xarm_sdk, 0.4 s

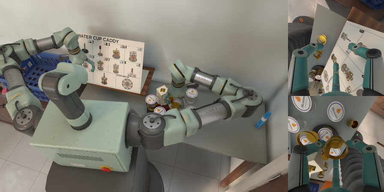R 341 -304 997, 0 0 -100, -96 29 0, 60, tips 0 -39 146, 33 19 146, -32 19 146. L 485 229 1039, 0 0 -100, 73 68 0, 73, tips 0 45 147, 38 -22 146, -39 -22 147. Base. Camera -232 -266 1859, 56 13 -82, 12 -99 -7
right.set_servo_cartesian([341.2, -303.9, 996.8, -180.0, -0.1, -107.0])
right.set_gripper_position(360)
right.move_thumb(0.0, -38.9, 146.1)
right.move_index(33.1, 18.8, 145.9)
right.move_middle(-32.2, 18.7, 146.0)
left.set_servo_cartesian([485.0, 228.6, 1039.5, -179.8, -0.1, 132.8])
left.set_gripper_position(439)
left.move_thumb(0.0, 44.7, 146.6)
left.move_index(38.4, -22.3, 146.3)
left.move_middle(-38.9, -22.5, 146.5)
base.move(0.0, 0.0, 0.0)

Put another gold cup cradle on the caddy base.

right.set_servo_cartesian([341.4, -273.0, 995.9, -180.4, 0.2, -115.5])
right.set_gripper_position(268)
right.move_thumb(0.0, -26.8, 143.1)
right.move_index(18.1, 9.8, 140.9)
right.move_middle(-18.2, 10.7, 141.1)
left.set_servo_cartesian([485.1, 228.8, 1039.4, -179.8, -0.1, 132.8])
left.set_gripper_position(440)
left.move_thumb(0.0, 44.8, 146.6)
left.move_index(38.6, -22.4, 146.3)
left.move_middle(-39.3, -22.5, 146.3)
base.move(-0.2, 0.1, 0.0)
